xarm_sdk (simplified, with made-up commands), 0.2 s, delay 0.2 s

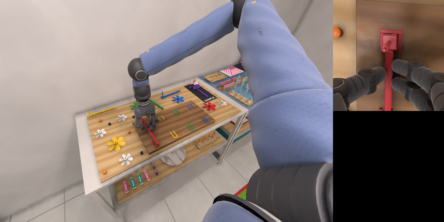R 659 -194 63, 3 -1 -100, 5 -100 1, 8, tips 0 -15 177, 15 14 177, -15 16 178. Base. Head -28 41. Camera 131 -45 659, 66 -35 -66, -47 -89 0
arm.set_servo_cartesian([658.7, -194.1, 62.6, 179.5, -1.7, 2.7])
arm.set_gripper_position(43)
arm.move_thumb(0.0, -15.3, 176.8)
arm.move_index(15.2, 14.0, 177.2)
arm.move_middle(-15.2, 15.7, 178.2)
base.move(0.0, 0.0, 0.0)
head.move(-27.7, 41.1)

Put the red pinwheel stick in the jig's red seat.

arm.set_servo_cartesian([658.2, -193.8, 52.7, 179.9, -1.8, 2.0])
arm.set_gripper_position(0)
arm.move_thumb(0.0, -10.3, 175.2)
arm.move_index(15.2, 9.1, 175.7)
arm.move_middle(-15.2, 12.6, 177.2)
